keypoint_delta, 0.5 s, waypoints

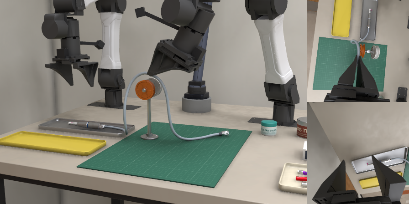R -227 191 1278, 2 100 -1, 89 -2 -45, 75. L -5 122 995, -43 87 22, 46 0 89, 6. Camera 308, 0 20 98, 100 1 0

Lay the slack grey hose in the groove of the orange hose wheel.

L517527514498500496502500504
